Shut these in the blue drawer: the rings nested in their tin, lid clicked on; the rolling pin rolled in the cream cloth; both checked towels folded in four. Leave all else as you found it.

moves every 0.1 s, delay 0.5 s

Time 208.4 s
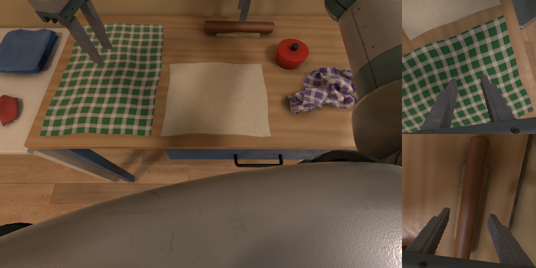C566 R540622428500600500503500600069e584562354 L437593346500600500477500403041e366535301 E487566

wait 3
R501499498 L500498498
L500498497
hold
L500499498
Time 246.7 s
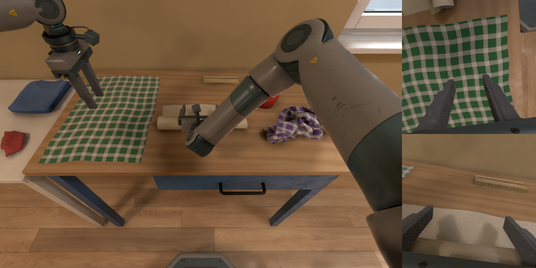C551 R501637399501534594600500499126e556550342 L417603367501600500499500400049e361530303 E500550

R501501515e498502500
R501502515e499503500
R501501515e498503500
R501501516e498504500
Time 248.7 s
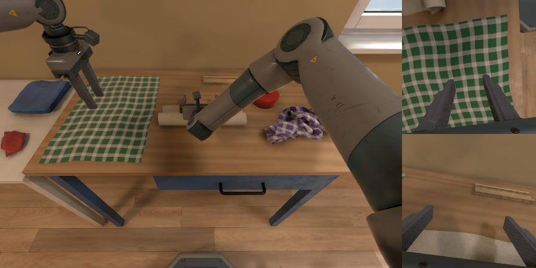C551 R501634412501533595600500499126e556548341 L417603367501600500499500400049e361530303 E500550

R501495461504500500500e489502500
R501500467e488504500
R501503476e489506500
R501503486e490506499
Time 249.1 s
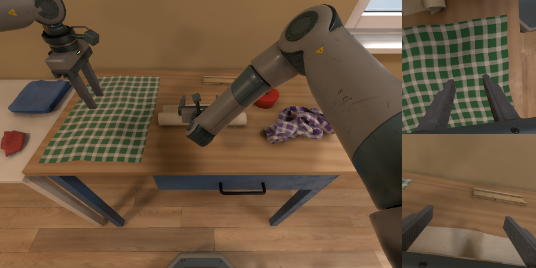C551 R501629402500530595600500500126e556544341 L417603367501600500499500400049e361530303 E500550

R501501493501500500500
hold
hold
hold
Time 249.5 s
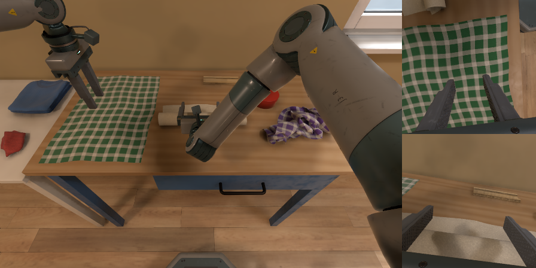C551 R501629390500527596600500500126e552545341 L417603367501600500499500400049e361530303 E500550

hold
R501501498
R501503498
R501506497
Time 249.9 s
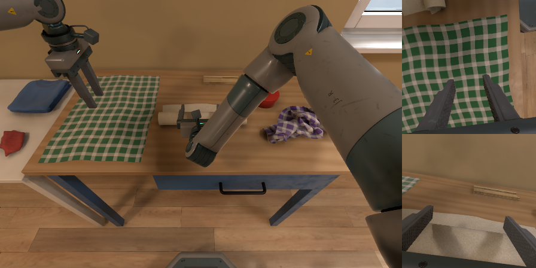C551 R501628388500526597600500500126e551544341 L417602367501600500499500400049e361530303 E500550

R501506497e495505500
R501506496e494504500
R501505498e492504499
R500504503e496502500 L501499499
R501504510e498501500
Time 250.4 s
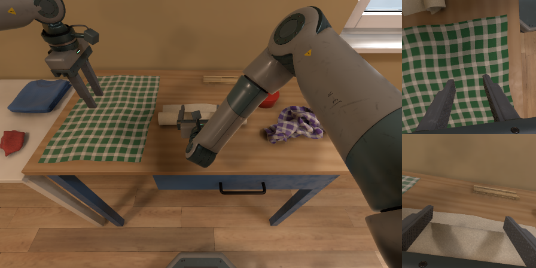C551 R501629388500526597600500500126e551545341 L417602367501600500499500400049e361530303 E500550

R501505515e499499500
R501505518e497500499
R500505518
R500505518
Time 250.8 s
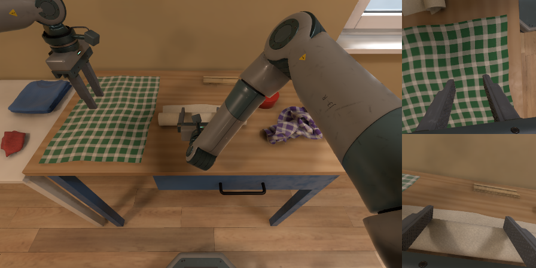C551 R501631388500525597600500500126e549547341 L417603367500600500499500400049e361530303 E500550

R501505518e499501500
R501505518e497502500
R501505518e497501500
R501505518499500500500e498502500
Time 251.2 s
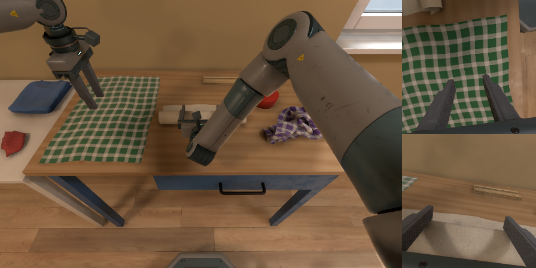C551 R501631394500525597600500500126e548545341 L417602367501600500499500400049e361530303 E500550

R501505518e498503500
R501505518e498504500
R501505518e498504500
R501505518e498504500
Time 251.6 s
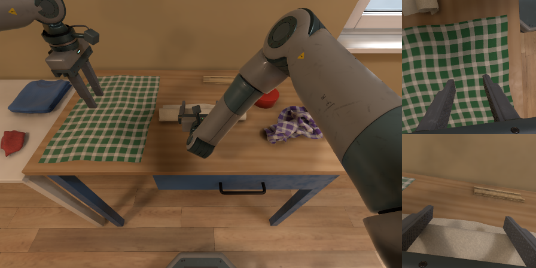C551 R501633400500525597600500500126e548546341 L417603367500600500499500400049e361530303 E500550

R501505518
R501505517
R501504511
hold
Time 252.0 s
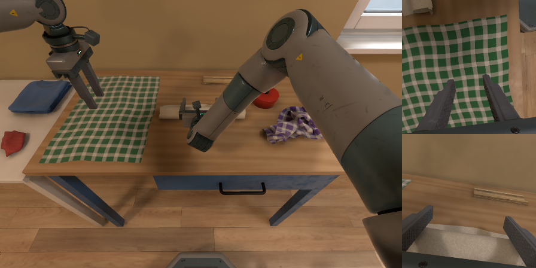C551 R501634406500525597600500500126e548546341 L417603367501600500499500400049e361530303 E500550

R501503501
hold
hold
hold
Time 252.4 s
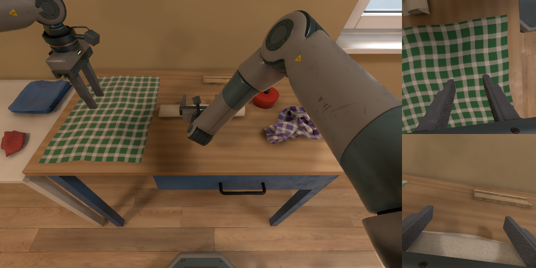C551 R501635413500526597600500500126e548546341 L417603367501600500499500400049e361530303 E500550

R501503504
R501503509
R501504514
R501504515
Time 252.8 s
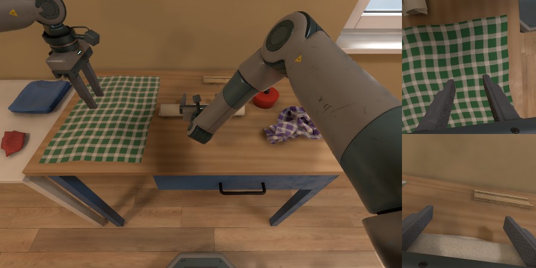C551 R501635413500526597600500500126e548547341 L417603367501600500499500400049e361530303 E500550

R501504516
R500504516
R500504516500501500500e496510500
R500504516e495509499
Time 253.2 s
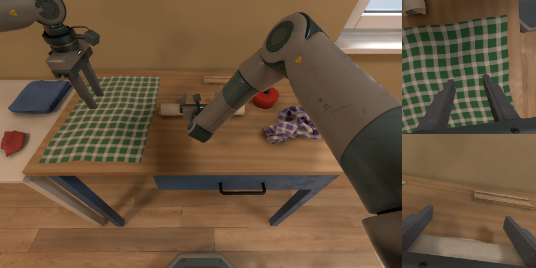C551 R501635416500526597600500500126e548547341 L417603367501600500499500400049e361530303 E500550

R501504516e496511500
R501504517e497512500
R501504517e497512500
R501504517e496513500
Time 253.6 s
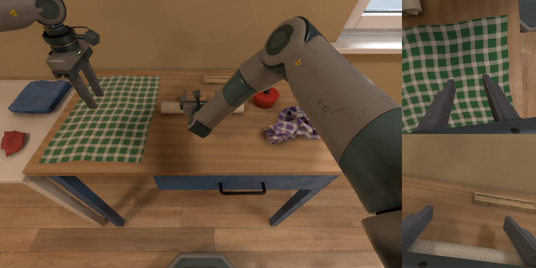C551 R501636422501526596600500499126e548549341 L417603367501600500499500400049e361530303 E500550

R501504516
R501504516
R501504516
R501504516
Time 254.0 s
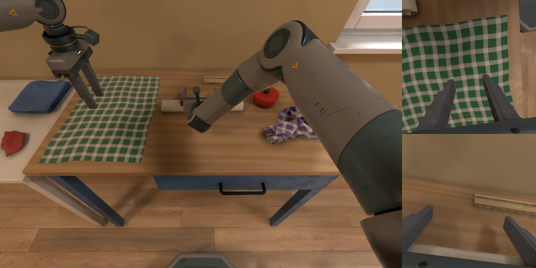C551 R501637428501527596600500499126e548551341 L417603367501600500499500400049e361530303 E500550

R500504516
R501503515
R500502511
hold
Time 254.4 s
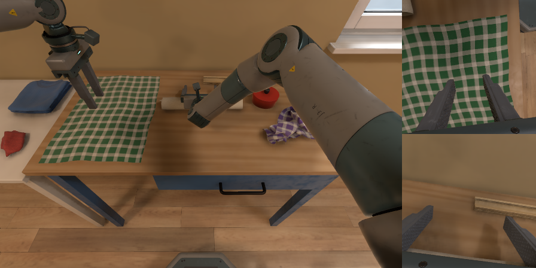C551 R501637433501527596600500499126e547553341 L417603367501600500499500400049e361530303 E500550

hold
hold
hold
R501498498
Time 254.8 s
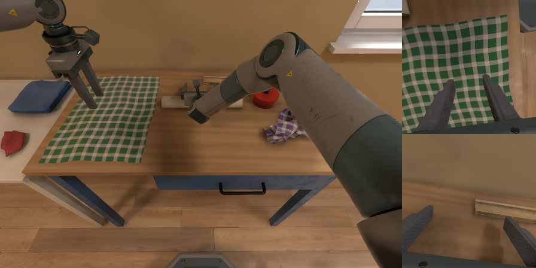C551 R501638438501527596600500499126e547556341 L417603367501600500499500400049e361530303 E500550

R501496498501499500500
R501490498e500494500
R502483499
R503475498e508485501
R505469495500500500500e517483502
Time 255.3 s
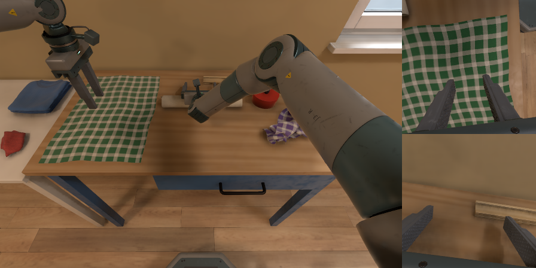C551 R501638439501527596600500499126e547556341 L417603367501600500499500400049e361530303 E500550

R509466487497500500500e532478502
R514465479494500500500e545475501
R520465469492500500500e551471499
R524465460491499499500e551466496
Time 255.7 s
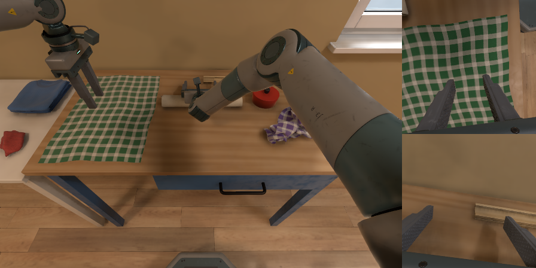C551 R501635439500526597600500500126e547554341 L417602367501600500499500400049e361530303 E500550

R527466454490498496500e554463492
R530466450489497493500e552462489
R533468448488496491500e555466486
R535470447487495490500e552466483
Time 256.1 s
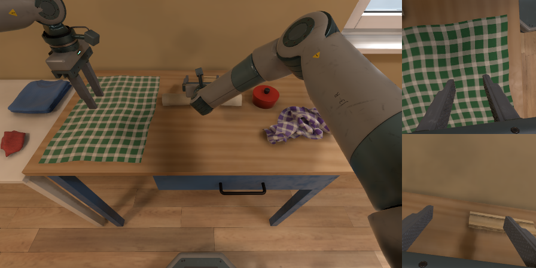C551 R504625434501530595600500499126e556547341 L417603367501600500499500400049e361530303 E500550

R538475447486494489500e557472480
R541479447486493488495e555473477
R544485447485492488500e560482474
R547491447485492488491e557484472
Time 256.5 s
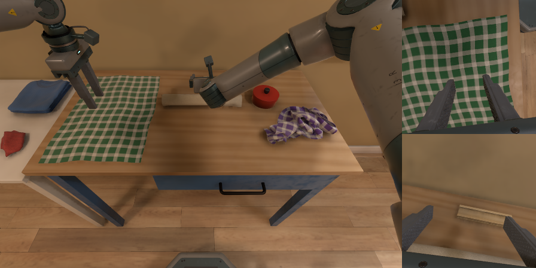C551 R513613418500542591600494503126e578532338 L417603367501600500499500400049e361530303 E500550

R549496448484491488500e559493470
R550499448484490488492e558493467
R551501449484489488500e560500464
R552502449484488488492e556497461
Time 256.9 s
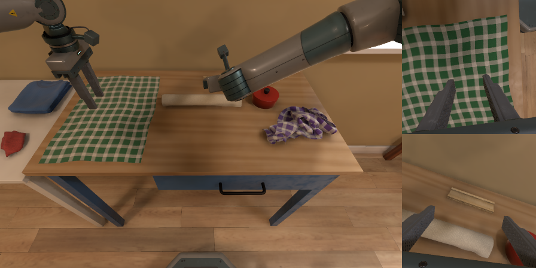C551 R524607404500554584598484510121e591524333 L416603367501600500499500400049e361530303 E500550

R552504449484487488500e556501458
R552503448483486488491e554503455
R551504448483486489500e554510453
R551503448483485489492e551513451
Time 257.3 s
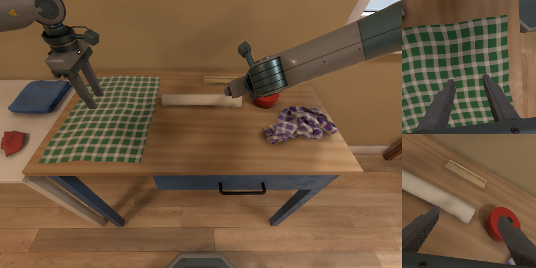C551 R541605385500569573593473526104e615520320 L416603367501600500499500400049e360530303 E500550

R552503448483485490500e548511448
R552502448484484490492e545513446
R551502448484484491500e542515445
R551502448484483492491e539522444
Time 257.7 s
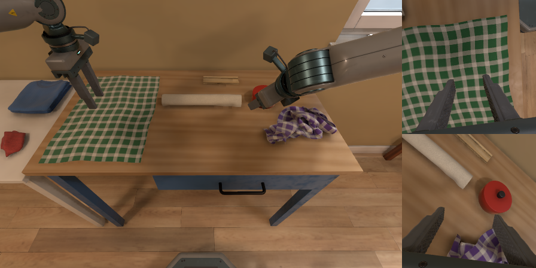C551 R558606369500580560583467545087e633521306 L416603367501600500499500400049e360530303 E500550

R551502448484483493500
R550503448484483494492
R550503447485483494500e528534444
R549505447485483495492
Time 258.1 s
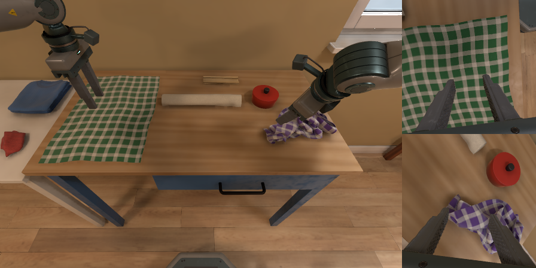C551 R574607353500589545570468564071e649525288 L416603367501600500499500400049e360530303 E500550

R548507446486483495500
R547510445486483496491
R545513444487483497500
R543516443487483497495
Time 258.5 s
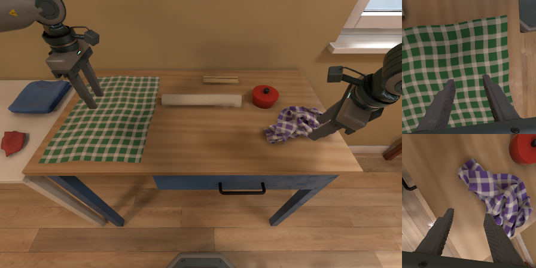C551 R588607339500595531556474579054e658531273 L416603367501600500499500400049e360530303 E500550

R540518444488484498500
R537519445489485498500
R534519449491486498500
R531518454493486499500e495535453
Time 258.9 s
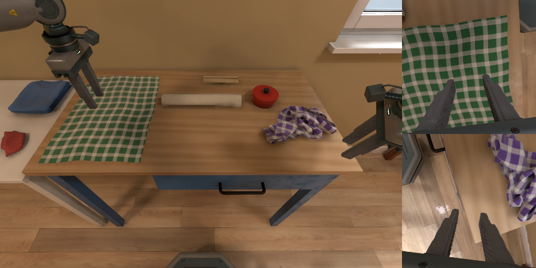C551 R605610320499599515537486592037e666547249 L416603368500600500499500400049e360530303 E500550

R527515461496487499500e493529457
R523513466498488499500e492523459
R518511472499489499500e493513465
R514509478499491499500e495506471
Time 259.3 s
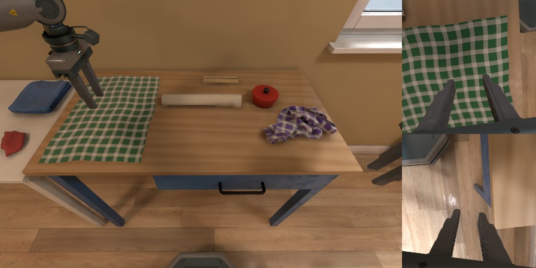C551 R617616303499600504520496598032e667560231 L416603368500600500499500400049e360530303 E500550

R510506484e496501482
R507503489e498497488
Re499497495
R502500496500499500500
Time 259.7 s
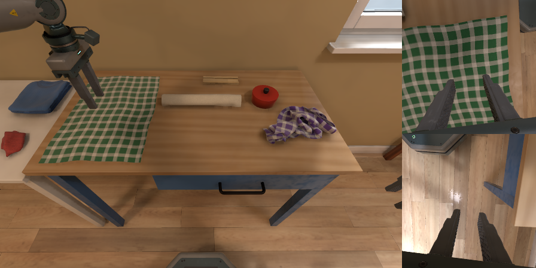C550 R625621291499600501506499600032e664569217 L416603368500600500499500400049e360530304 E500550

hold
hold
hold
hold
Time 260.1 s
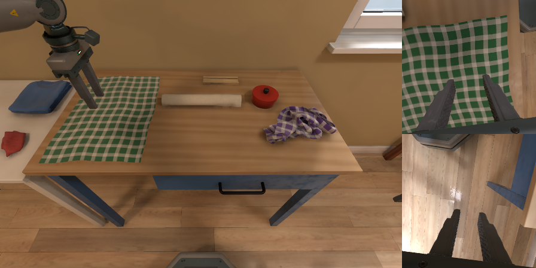C550 R628623288500600500501500600032e663570212 L416603368500600500499500400049e360530304 E500550

R499499500
hold
B502505500
B505514500
B508524500
B511533500
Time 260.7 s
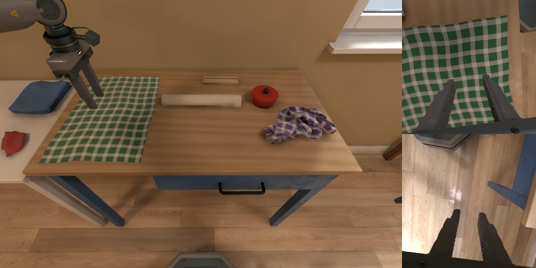C550 R629623287500600500500500600032e663570210 L416603368500600500499500400049e360530304 E500550

B514542499
B517549499
B519555499
B520559499
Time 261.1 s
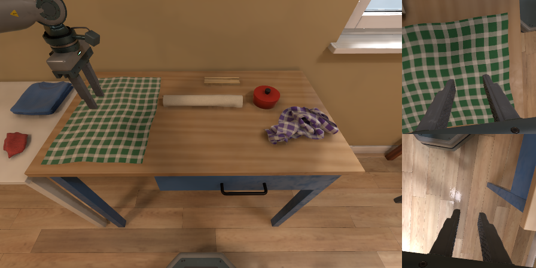C550 R628624287499600500500500600032e662570211 L416603368500600500499500400049e359530304 E500550

B521562499
B522564500
B522565499
B522563499
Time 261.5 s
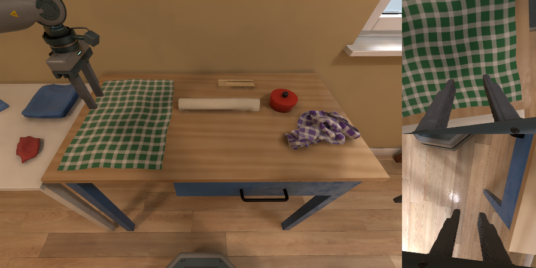C550 R628623287500600500500500600032e663570211 L416603368500600500499500400049e360530304 E500550

B521560499
B519555500
B516549499
B514542499
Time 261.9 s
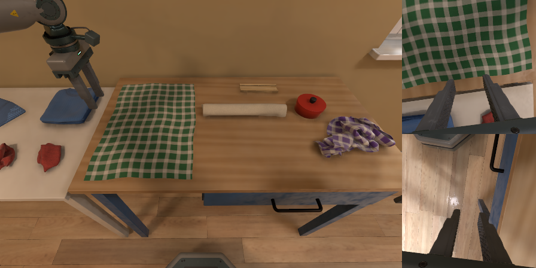C550 R628623287500600500500500600032e667570210 L416603368500600500499500400049e364530303 E500550

B512534500
B509525500
B505515500
hold
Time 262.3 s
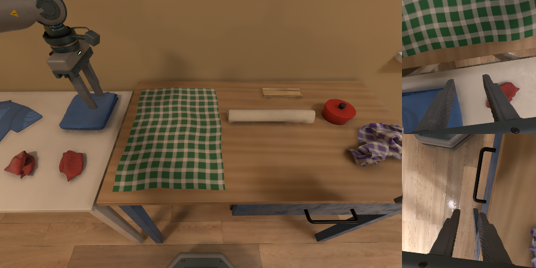C551 R629623287500600500500500600032e664570210 L417603368501600499499499400049e361530303 E500550

hold
hold
hold
hold
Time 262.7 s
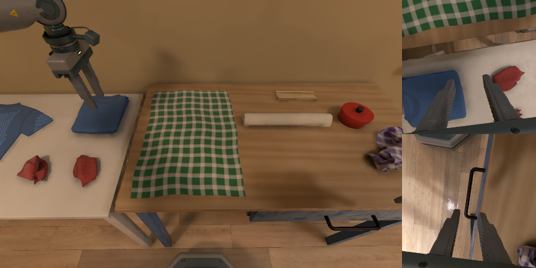C551 R629623287500600500500500600032e665570210 L417603368501600500499500400049e362530303 E500550

hold
hold
hold
hold
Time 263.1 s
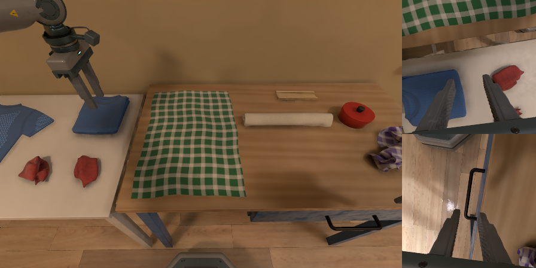C550 R628624287500600500500500600032e663570211 L416603368500600500499500400049e360530304 E500550

E490501
E466503
E432506
E401509
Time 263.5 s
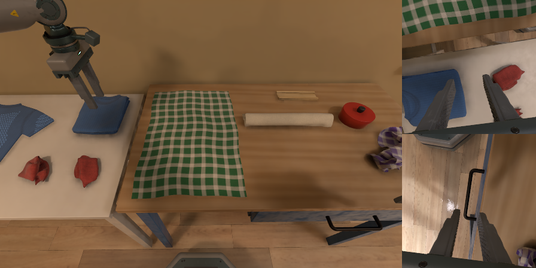C550 R628623287500600500500500600032e663570211 L416603368500600500499500400049e360530304 E500550

E382511
E380511
E396510
E428507
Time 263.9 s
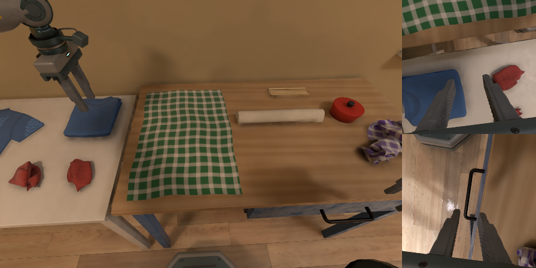C551 R624623297500600500492500600032e664570223 L406603361500600500507500400049e355530293 E496551

hold
hold
hold
hold
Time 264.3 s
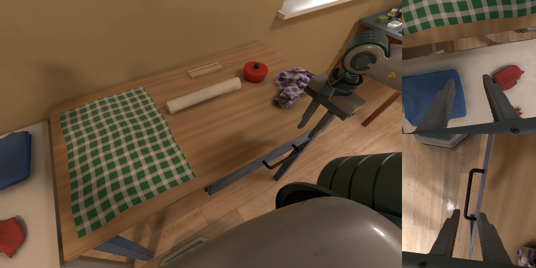C554 R573622352500600500442500582032e645569309 L353602295501600500557500418049e344529211 E465554

hold
hold
R500500499
R500503499
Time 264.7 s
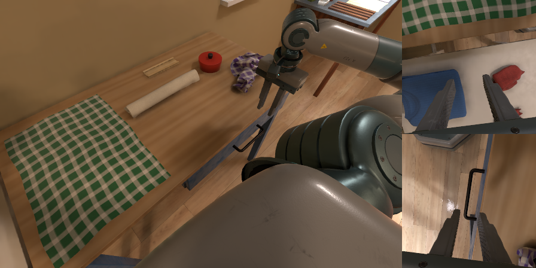C554 R556622360500600500432500573032e633569328 L346602275501600500568500426049e348529190 E457554

R500509498500500500496
R500519497
R500528496
R500536496e500502498
R500540496e501502498
R500542496e501500499
R500543496e499495503
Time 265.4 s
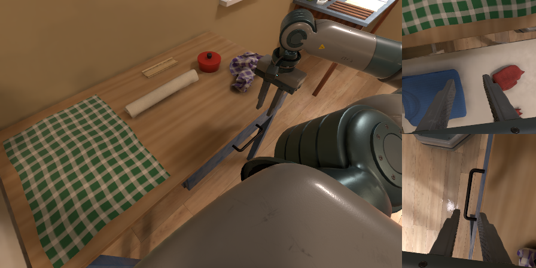C554 R556624360500600500432500573028e634568328 L346602275501600500568500426049e348529190 E457554

R500543497e497485509
R500543498e494479515
R501543498e490476520
R501543499e486476525
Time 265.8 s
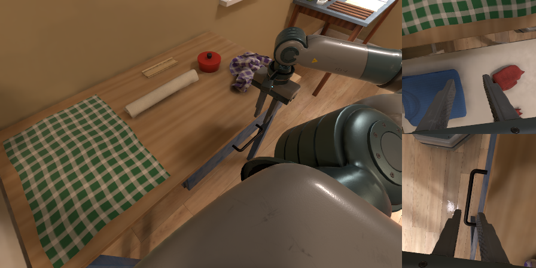C554 R556636360500600499432500573028e634569327 L346602275501600500568500426049e348529190 E457554

R500542499e483479528
R500539499e483483527
R500531498e484489523
R500521498
